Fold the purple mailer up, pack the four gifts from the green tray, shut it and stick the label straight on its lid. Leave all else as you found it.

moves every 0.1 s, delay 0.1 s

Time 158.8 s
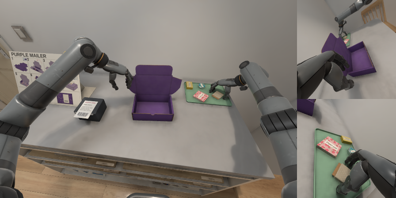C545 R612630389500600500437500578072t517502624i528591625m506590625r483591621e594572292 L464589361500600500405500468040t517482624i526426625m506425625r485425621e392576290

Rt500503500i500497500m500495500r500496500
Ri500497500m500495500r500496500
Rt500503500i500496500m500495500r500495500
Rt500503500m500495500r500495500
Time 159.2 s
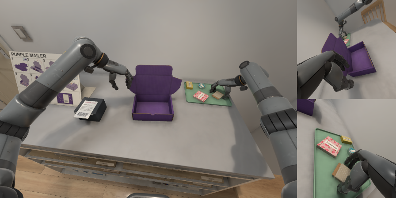C545 R612630389500600500437500578064t517505624i527588625m506584625r484587621e594572292 L464589361500600500405500468040t517482624i526426625m506425625r485425621e392576290

Ri500496500m500495500r500495500
Rt500503500i500496500m500495500r500495500
Rt500503500i500496500m500495500r500495500
Rt500503500i500496500m500495500r500495500
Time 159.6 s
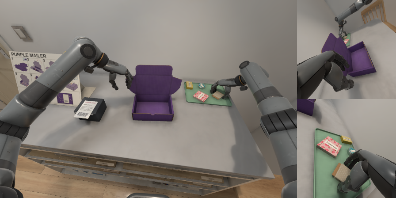C545 R612630389500600500437500578055t517508624i527583625m506577625r484580621e594572292 L464589361500600500405500468040t517482624i526426625m506425625r485425621e392576290

Rt500499500i500495500m500499500r500495500
Ri500495500r500495500
Ri499494500r500494500
Ri499494500r500494500
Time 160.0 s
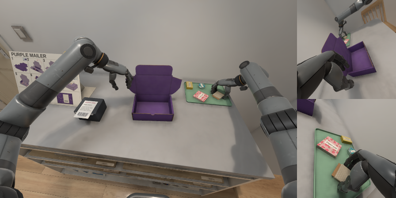C545 R612630389500600500437500578051t517508624i526577625m506575625r485574621e594572292 L464589361500600500405500468040t517482624i526426625m506425625r485425621e392576290

Ri499494500r500500499
Ri500498500r500499499
Rt500508500i500497499m500498500r500499500
Rt501514499i500494498m500496499r500499500
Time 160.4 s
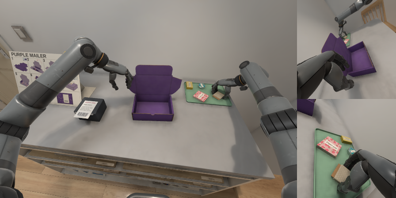C545 R612630389500600500437500578051t517506624i526573625m506575625r485572621e594572292 L464589361500600500405500468040t517482624i526426625m506425625r485425621e392576290

Rt501518499i499491498m500495499r500498500
Rr500497499
Rt501518498i499488498m500494499
Rm500495499
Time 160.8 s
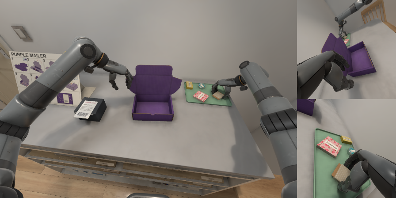C545 R612630389500600500437500578047t517509624i526573625m506573624r485571621e594572292 L464589361500600500405500468040t517482624i526426625m506425625r485425621e392576290

hold
Ri499489498 L500497500
R499494500 L500484500
R499486500 L500469500
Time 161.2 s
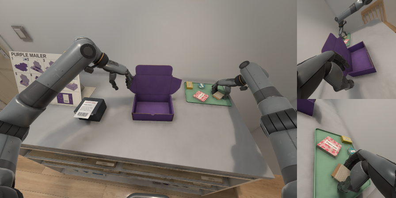C545 R612630389500600500437500578047t517509624i526572625m506572625r485571621e594572292 L464589361500600500405500468040t517482624i526426625m506425625r485425621e392576290

R499476499 L500461500
R496470497500501500500 L500461500
R483475493500503501500 L500464500
R469485488499506501500 L499467500
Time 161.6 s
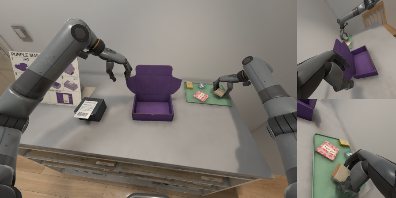C545 R611621388500600500438500578047t517509624i526572625m506572625r485571621e598572289 L464574361500600500405500468040t517482624i526426625m506425625r485425621e393570294

R460492483499508501500 L500476499
R455492479499509502500 L500488500
R452492475499509503500
R451492474499510502500e513509473
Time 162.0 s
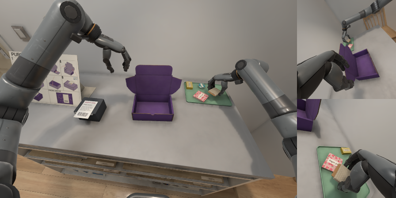C545 R598617383499600499445501584047t517509624i526572625m506572625r485571621e606580275 L464564361500600500405500468040t517482624i526426625m506425625r485425621e395565297

R452492473499510502500
R452492473499510502500
R451492473499510501500
R451493475499509501500
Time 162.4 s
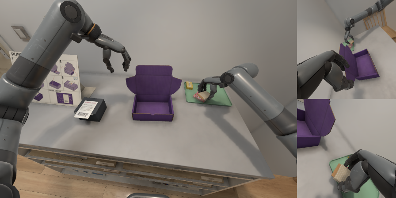C545 R575613370497600498460500592047t517509624i526572625m506572625r485571621e611584265 L464564361500600500405500468040t517482624i526426625m506425625r485425621e395565297

R450494477499509501500
R449495479499510500500
R448496482500509500500
R446497485500508500500
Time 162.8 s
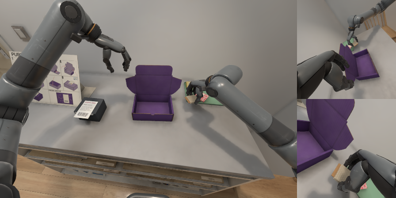C545 R554610359496600498474501597047t517509624i526572625m506572625r485571621e609588265 L464564361500600500405500468040t517482624i526426625m506425625r485425621e395565297

R445498488500508499500
R445498492500508499500
R445499496500507499500
R444500499500507499500
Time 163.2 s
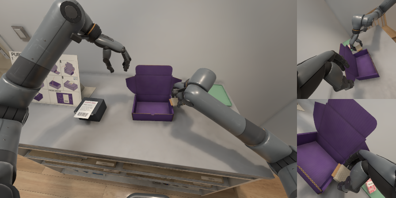C545 R531609354497600499487501599047t517509624i526572625m506572625r485571621e599593274 L464564361500600500405500468040t517482624i526426625m506425625r485425621e395565297

R444500501500506499500
R445500503501505499500
R446501506501505499500e456495528
R446502508501505499500e454492526
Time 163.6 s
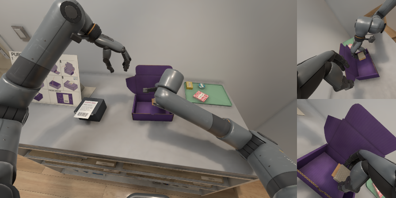C545 R507609355498600499496501600047t517509624i526572625m506572625r485571621e581594288 L464564361500600500405500468040t517482624i526426625m506425625r485425621e395565297

R458501507501504499500
R480501503
R496500500
hold
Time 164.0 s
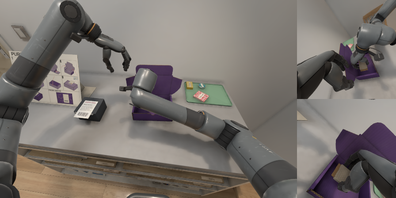C546 R490609358500600500502500600047t517509624i526572625m506572625r485571621e567592295 L464564361500600500405500468040t517482624i526426625m506425625r485425621e396565297

hold
hold
hold
L499500500
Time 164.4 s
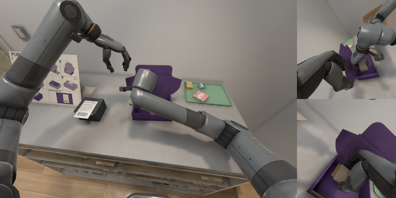C545 R490609358500600500502500600047t517509624i526572625m506572625r485571621e567592295 L464564361500600500405500468040t517482624i526426625m506425625r485425621e395565297

hold
L500500500
hold
hold
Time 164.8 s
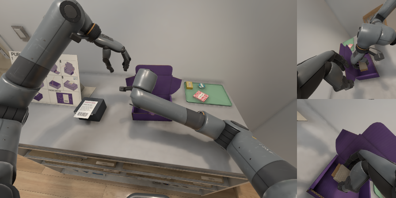C545 R490609358500600500502500600047t517509624i526572625m506572625r485571621e567592295 L463564361500600500405500468040t517482624i526426625m506425625r485425621e395565297

R501515498500502500500
R503530497500503500500
R503538499
R501537502
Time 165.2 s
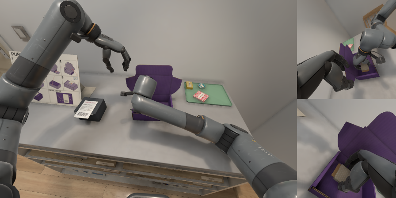C545 R491617357500600500504500600047t517509624i526572625m506572625r485571621e568594293 L463564361500600500405500468040t517482624i526426625m506425625r485425621e395565297

R500529502
R500518500
R500508499
Re502498501
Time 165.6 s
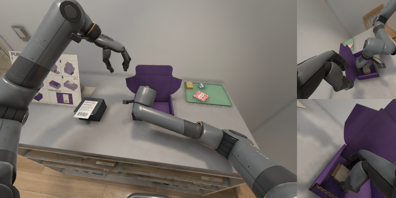C546 R491628357500600500504500600047t517509624i526572625m506572625r485571621e568598290 L463564361500600500405500468040t517482624i526426625m506425625r485425621e395565297

hold
hold
hold
R500502500
R500505500
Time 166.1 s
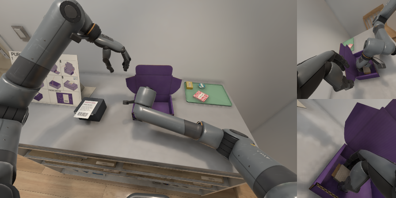C545 R491628357500600500504500600047t517509624i526572625m506572625r485571621e569598290 L463564361500600500405500468040t517482624i526426625m506425625r485425621e395565297

R500506500
R500506500
R500505500
R500499500
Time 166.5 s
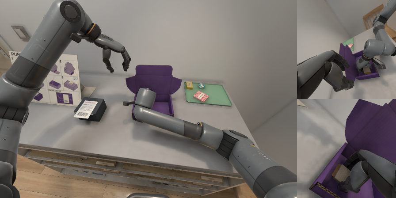C545 R491630358500600500504500600047t517509624i526572625m506572624r485571621e569598290 L463564361500600500405500468040t517482624i526426625m506425625r485425621e395565297

R500499500
R500500500
hold
hold
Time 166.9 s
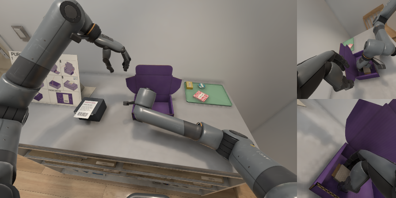C546 R491630357500600500504500600047t517509623i526572625m506572624r485571621e569598290 L463564361500600500405500468040t517482624i526426625m506425625r485425621e395565297

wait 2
R500499500t500514499i500492498m500497499
Rt500505500i500497500m500499500r500499500
Rt500499500i500501500m500501500r500501500
Rt500499500i500501500r500502500
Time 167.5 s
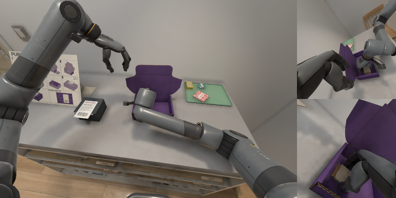C545 R491630357500600500504500600047t517508623i526572625m506572625r485571621e569599290 L463564361500600500405500468040t517482624i526426625m506425625r485425621e395565297

Rt500499500i500502500m500502500r500502500
Rt500498500i500502500m500503500r500503500
Rt500497500i501506500m500506500r499506500
Rt500499500i501508500m500508500r499509500
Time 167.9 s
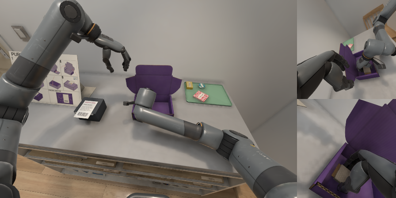C545 R491630357500600500504500600052t517506623i526575625m506575625r485573621e569598290 L463564361500600500405500468040t517482624i526426625m506425625r485425621e395565297

Rt500502500
Rt500505500
Rt500506500
hold
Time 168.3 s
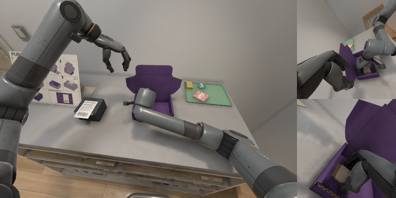C545 R491630357500600500504500600059t517506623i527582625m506582625r484582621e569598290 L463564361500600500405500468040t517482624i526426625m506425625r485425621e395565297

hold
hold
hold
hold
R500487500
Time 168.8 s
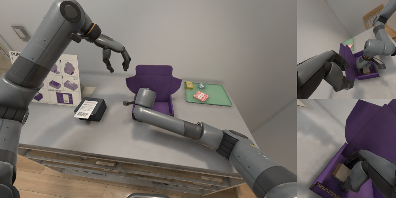C545 R491630357500600500504500600055t517510623i527582625m506582625r484582621e569598290 L463564361500600500405500468040t517482624i526426625m506425625r485425621e395565297

R500473500
R500461498
R501457496t500497500i500503500m500503500r500503500
R511462494500502500500t500492500i501509500m500509500r499509500
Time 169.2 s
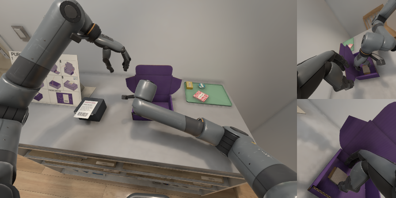C545 R491618357500600500504500600055t517510623i527583625m506582625r484582621e568596292 L463564361500600500405500468040t517482624i526426625m506425625r485425621e395565297

R523474491500503501500t500486500i501513500m500514500r499513500e516495498
R537487489500504502500t501488501i502516500m500517500r499513500e529502488
R547495488501505502500t500488500i501510500m500513500r499513500e535507480
R551500489500506502500t500492499e537508475
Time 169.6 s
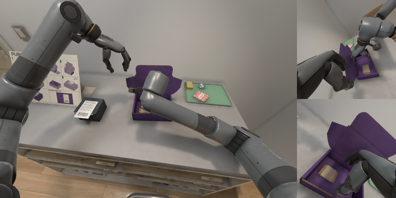C545 R503608353497600501509499600087t517496624i528600625m506599625r483597621e575595291 L463564361501600500405501468040t517482624i526426625m506425625r485425621e395565297

R551501492500507502500i500502500
R552502496500508502500
R552502499500508502500
R552502504500509501500
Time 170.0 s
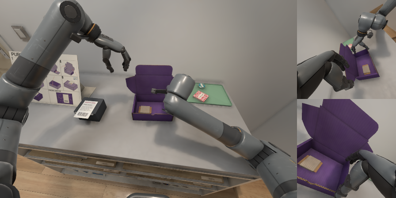C545 R525608350494600502520499598096t517490623i529602625m506604625r482603621e590598279 L463564361500600500405501468040t517482624i526426625m506425625r485425621e395565297

R551503508500510501500i500501500
R549504513500510501500e519494483
R548504518500510501500
R545504524500511500500
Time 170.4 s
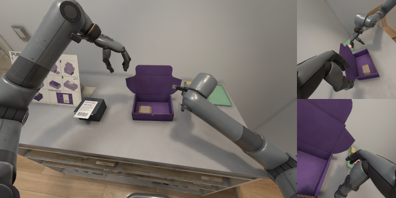C545 R546610354493600503533499594096t517490623i529604624m506604625r482604621e599597270 L463564361500600500405500468040t517482624i526426625m506425625r485425621e395565297

R543505528500512499500
R540505532500513499500
R537506534499513498500
R534506537499513498500
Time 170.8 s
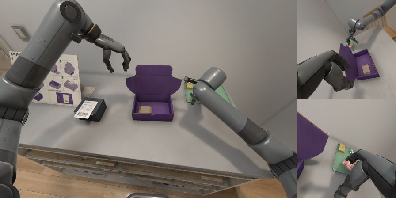C545 R564612367494600504550500587096t517490623i529604624m506604625r482604621e601594270 L463564361500600500405500468040t517482624i526426625m506425625r485425621e395565297

R533506538499514497500
R533506538498515496500
R530505536498514496500
R518503523499509497500
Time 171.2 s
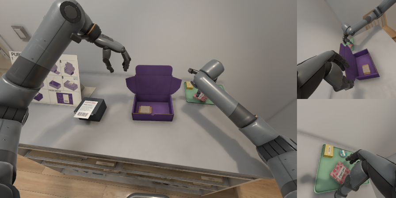C545 R579615383498600500567501575096t517490623i529604624m506604625r482604621e596590280 L463564361500600500405500468040t517482624i526426625m506425625r485425621e395565297

R506501508
R500499500e502497501
hold
hold
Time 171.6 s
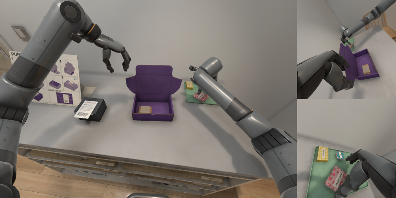C545 R582616387500600500570500571096t517490623i529604624m506604625r482604621e593587285 L463564361500600500405500468040t517482624i526426625m506425625r485425621e395565297

R501515499
R502529498
R502531498
R500524499
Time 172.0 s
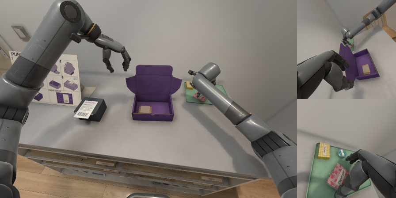C546 R583623386500600500570500571096t517490623i529604624m506604625r482604621e593589283 L463564361500600500405500468040t517482624i526426625m506425625r485425621e395565297

R499514499
hold
hold
hold
hold
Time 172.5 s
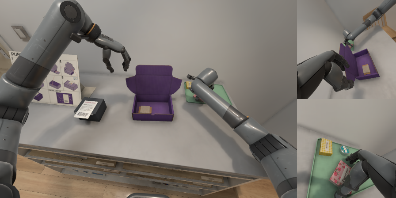C545 R583628386500600500570500571096t517490623i529604624m506604625r482604621e592592282 L463564361500600500405500468040t517482624i526426625m506425625r485425621e395565297

R500502500
R500504500
R500506500
R500506500
R500506500
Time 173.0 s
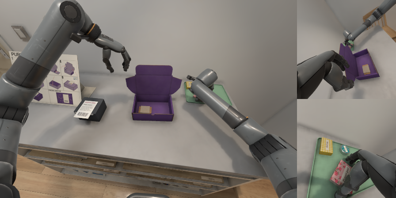C545 R583630386500600500570500571096t517490623i529604624m506604625r482604621e592592282 L463564361500600500405500468040t517482624i526426625m506425625r485425621e395565297

R500505500
R500500500
hold
hold
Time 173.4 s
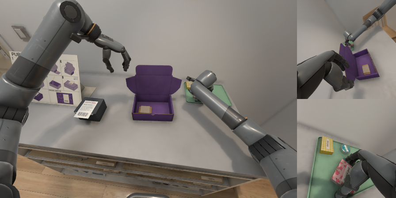C545 R583631386500600501570499571096t517490623i529604624m506604625r482604621e592593282 L463564361500600500405500468040t517482624i526426625m506425625r485425621e395565297

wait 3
R500499500
Rt500506501i500497501m500498500r500497500
R500498500t500508501i500495501m500496500r500495500
Rm500496499
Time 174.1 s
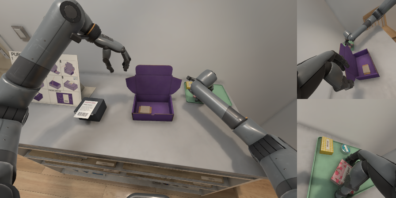C545 R583631386500600500570500571092t517493623i529602625m506603625r482602621e592593282 L463564361500600500405500468040t517482624i526426625m506425625r485425621e395565297

Rt500504500i500497500m500495500r500495500
Rt500504500i500497499m500495500r500495500
Rm500494500r500495500
Rt500504500i500497500m500495500r500495500
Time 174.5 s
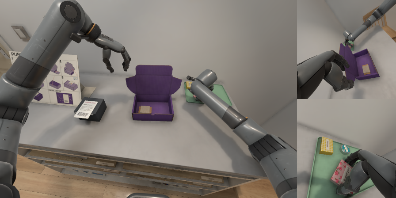C545 R583630386500600500570500571080t517500624i528596625m506597625r483595621e592592282 L463564361500600500405500468040t517482624i526426625m506425625r485425621e395565297

Rt500504500i500495500m500495500r500495500
Rt500504500m500495500r500495500
Rt500499500i500496500m500495500r500499500
Rt500504500i500500501m500499500
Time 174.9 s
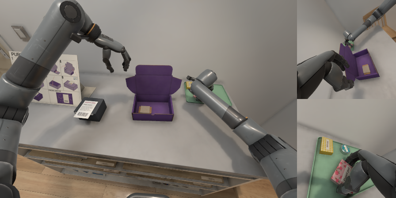C545 R583630386500600500570500571073t517501624i528592625m506591624r483591621e592592282 L463564361500600500405500468040t517482624i526426625m506425625r485425621e395565297

Rt500511501i500497501r500499500
Rt501518500i500494500m500498500r500498500
Rt500517500i500492500m500496500r500497500
Rm500495500
Ri499492501
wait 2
R500494500
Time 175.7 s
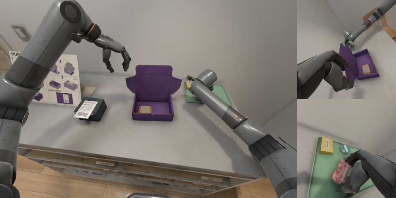C545 R583630386500600500570500571071t517504624i528592625m506592625r483591621e592592282 L463564361500600500405500468040t517482624i526426625m506425625r485425621e395565297

R500486499
R499475498
R496468495500499500500
R484470483500494502500
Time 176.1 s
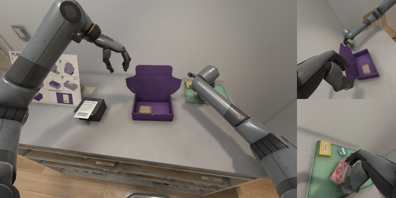C546 R582623385500600500570500571071t517504624i528592625m506592625r483591621e593591282 L463564361500600500405500468040t517482624i526426625m506425625r485425621e395565297

R471479470499489503500
R464485463499486503500e514507480
R462487462500486503500
R460489463500486502500
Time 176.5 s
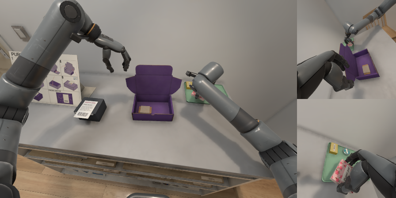C545 R570614373497600501558502582071t517504624i528592625m506592625r483591621e597592277 L463564361500600500405500468040t517482624i526426625m506425625r485425621e395565297

R458491465499486501500
R455493468499486501500
R452494472499486500500
R449495477499486499500e491503507
